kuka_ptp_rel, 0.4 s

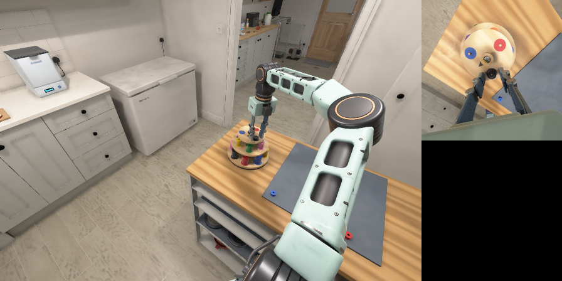R joints -124 -64 -109 69 -60 84 3, 588 -247 1053, -1 -1 -100, 7 -100 1, 39. Torso joints 436. Base. Camera 2 114 1581, 73 -18 -65, -24 -97 0

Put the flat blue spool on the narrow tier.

PTP_REL {A1 6.60, A2 2.83, A3 1.76, A4 9.59, A5 0.97, A6 -2.41, A7 2.23}
